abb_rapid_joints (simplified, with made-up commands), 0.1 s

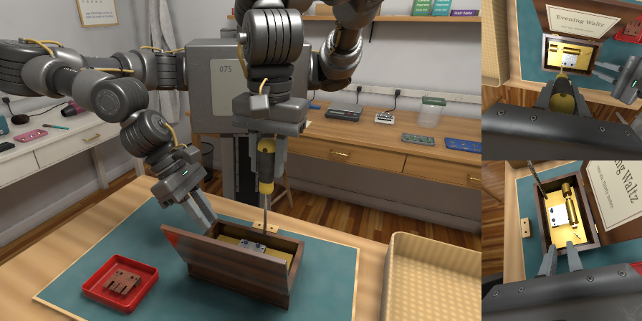R joints 104 35 -106 116 -44 -1 103, 524 -85 100, 21 53 -82, 93 -37 0, 20. L joints 130 -4 -120 76 -69 46 141, 552 31 239, 0 1 -100, -44 -90 -1, 33. Torso joints 681. Camera 1002 -7 488, -88 -2 -47, -1 100 -1
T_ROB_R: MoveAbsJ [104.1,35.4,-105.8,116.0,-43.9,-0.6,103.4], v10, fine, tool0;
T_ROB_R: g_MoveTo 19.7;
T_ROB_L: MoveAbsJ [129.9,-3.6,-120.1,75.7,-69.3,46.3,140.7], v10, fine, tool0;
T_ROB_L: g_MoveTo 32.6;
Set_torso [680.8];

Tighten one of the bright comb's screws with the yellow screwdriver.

T_ROB_R: MoveAbsJ [104.2,35.2,-105.8,115.9,-44.0,-0.5,103.5], v10, fine, tool0;
T_ROB_L: MoveAbsJ [129.5,-4.6,-119.2,74.9,-69.4,46.2,141.5], v150, fine, tool0;
T_ROB_L: g_MoveTo 0.4;
